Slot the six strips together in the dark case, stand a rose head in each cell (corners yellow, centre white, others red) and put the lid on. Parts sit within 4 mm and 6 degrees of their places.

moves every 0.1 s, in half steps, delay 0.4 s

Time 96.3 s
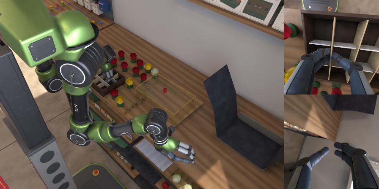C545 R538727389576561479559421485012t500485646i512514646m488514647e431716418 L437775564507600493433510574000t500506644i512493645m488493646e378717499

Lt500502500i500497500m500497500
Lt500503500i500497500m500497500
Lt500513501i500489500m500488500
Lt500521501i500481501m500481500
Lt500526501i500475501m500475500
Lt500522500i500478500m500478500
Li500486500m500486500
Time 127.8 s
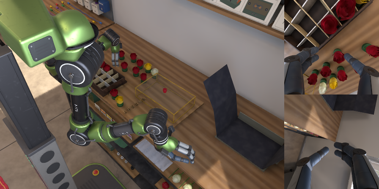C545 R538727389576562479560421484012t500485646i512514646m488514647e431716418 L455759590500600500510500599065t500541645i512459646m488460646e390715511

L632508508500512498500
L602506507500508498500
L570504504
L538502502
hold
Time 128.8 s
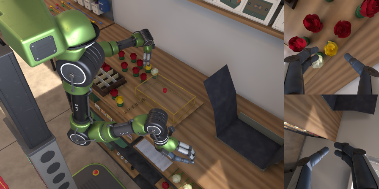C545 R538727388576562480560421484012t500485646i512514646m488514647e431716418 L502763593499600500523500597065t500541645i512459646m488460646e426693529

L498536498t500488500i500512500m500512500
L498546498t500488500i500512500m500512500
L498544498t500499500i500501500m500501500
L498532500t500496500i500503500m500503500
Lt500492499i500506499m500506499
L498506500t500491498i500508499m500507499
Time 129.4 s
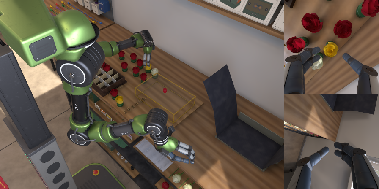C545 R538727388576562479560421484012t500485646i512514646m488514647e431716418 L502766593500600500524500597052t500535645i512466646m488466646e427693530

Lt500492498i500508499m500507499
hold
hold
hold
L498496500
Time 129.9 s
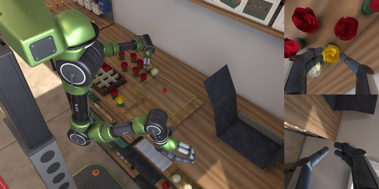C545 R538727388576562480560421484012t500485646i512514646m488514647e431716418 L502772593500600500524500597040t500528645i512471646m488471646e429690531

L498482500
L496462499
L490434499
L476416498
L446414496500498498500
L414424495
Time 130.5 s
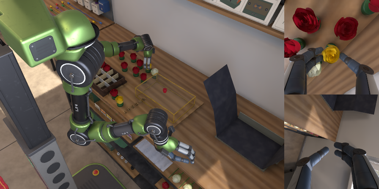C545 R538727389576562479560421484012t500485646i512514646m488514647e431716418 L502771593500600500524500597039t500528645i512471647m488472646e429691531

L382446494500494500500
L361464495500492502500
L349480494500490502500
L347488495500490502500
L347490493500490502500
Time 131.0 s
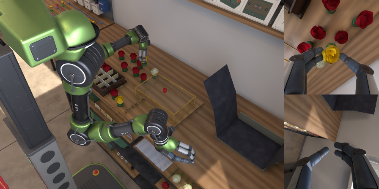C545 R538727388576562480560421484012t500485646i512514646m488514647e431716418 L493755593501600501523499597039t500528645i512471647m488472646e419699526

L347490493500488502500
L347490493498488500500
L347490495498488500500
L347490495500488502500
L347490493500488502500
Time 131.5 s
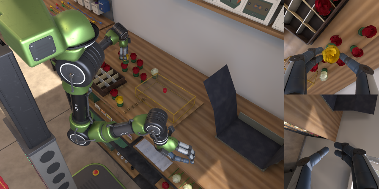C545 R538727389576562479560421484012t500485646i512514646m488514647e431716418 L462751592501600501516499599039t500528645i512471647m488472646e399711518

L347490493500488502500
L347492493500490502500
L349496494500490502500
L354504492500492502500
L374520493500492500500
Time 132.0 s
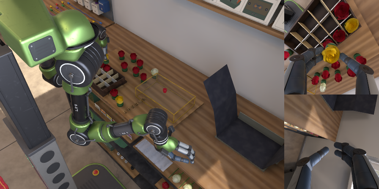C545 R538727389576562479560421484012t500485646i512514646m488514647e431716418 L430749592501600500507499600039t500528645i512471647m488472646e382716507

L398538495
L434546496
L464544497
L484528498
L494514499
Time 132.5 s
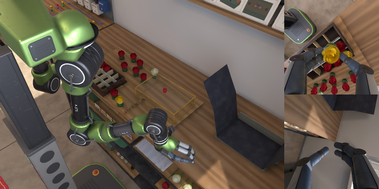C545 R538727389576562479560421484012t500485646i512514646m488514647e431716418 L400750591501600500500500600039t500528645i512471647m488472646e373717495

L498502500502500502500
hold
hold
hold
L498516498
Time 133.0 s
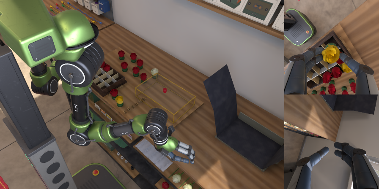C545 R538727389576562479560421484012t500485646i512514646m488514647e431716418 L394757591501600500500500600039t500528645i512471647m488472646e372717491

L498534498
L498550498
L500554498
L500546498
L498536498
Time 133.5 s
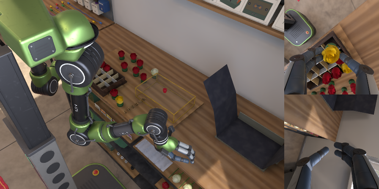C545 R538727389576562479560421484012t500485646i512514646m488514647e431716418 L394759591500600501500499600039t500528645i512471647m488472646e372717491

L498522498
L498514500
hold
hold
L498500498
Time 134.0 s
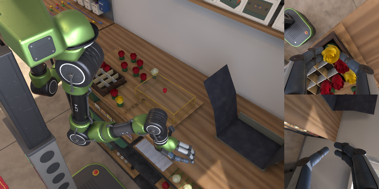C545 R538727389576562479560421484012t500485646i512514646m488514647e431716418 L394768591500600500500500600039t500528645i512471647m488472646e372717489

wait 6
Lt500496499i500504499m500503499
Lt500499500i500501500m500500501
Lt500501500i500498500m500498500
Lt500503500i500497500m500497500
Lt500504500i500496500m500496500
Lt500508500i500493500m500492500
Lt500510501i500491500m500490500
Lt500509501
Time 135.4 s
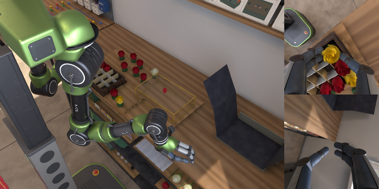C545 R538727389576562479560421484012t500485646i512514646m488514647e431716418 L394770591500600501500499600041t500529645i512470647m488471647e372717489

hold
hold
hold
L498494498
L500480500
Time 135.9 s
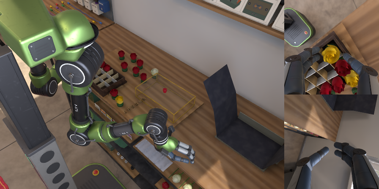C545 R538727389576562479560421484012t500485646i512514646m488514647e431716418 L394770591500600501500499600062t500540646i512461647m488461647e372717489

L502460500
L517444511
L535438523
L563448542
L590466560
L612488575498498500500
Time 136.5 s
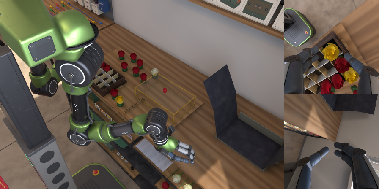C545 R538727389576562479560421484012t500485646i512514646m488514647e431716418 L394766591500600501500499600065t500542646i512459647m488459647e372717489

L625502583
L629510586
L631514584
L629514584502498498500
L629514584
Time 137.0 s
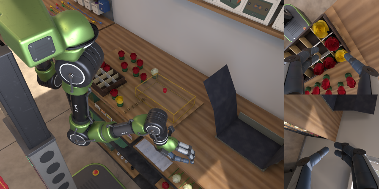C545 R538727389576562479560421484012t500485646i512514646m488514647e431716418 L411758602499600500499500600065t500542646i512459647m488459647e377717503

L622512579
L609510571
L588508558
L564506542
L539502526
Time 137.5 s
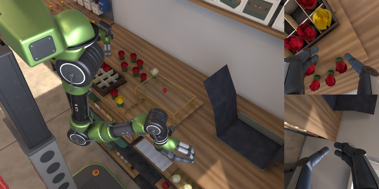C545 R538727389576562480560421484012t500485646i512514646m488514647e431716418 L438762620499600500498500600065t500542646i512459647m488459647e392710526

L519500511
L506498503
hold
hold
hold
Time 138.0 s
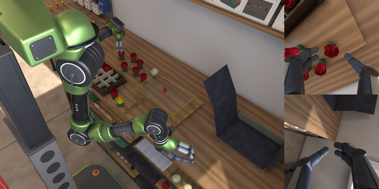C545 R538727389576562479560421484012t500485646i512514646m488514647e431716418 L454763630500600500498500600065t500542646i512459647m488459647e405699541

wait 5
L500514498t500492500i500508500m500508500
L504532499498500500500t500488500i500512500m500512500
L504544499t500488500i500512500m500512500
L502542498t500498500i500502500m500502500
L498532498t500494498i500505499m500505499
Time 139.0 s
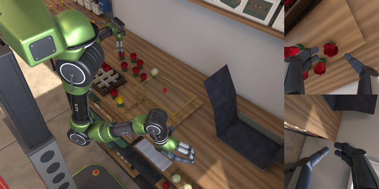C545 R538727389576562479560421484012t500485646i512514646m488514647e431716418 L455763630500600501498499600065t500542646i512459647m488459647e406698542

L498516498t500491498i500507499m500507499
Lt500490498i500508499m500508499
hold
L498502498i500507498
Lt500492498
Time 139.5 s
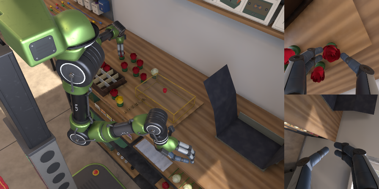C545 R538727389576562479560421484012t500485646i512514646m488514647e431716418 L456771630500600499498501600044t500531646i512470647m488470647e407696544

hold
L498498498
L495484495
L491464491
L477438476
L460424460
L435422436500502500500
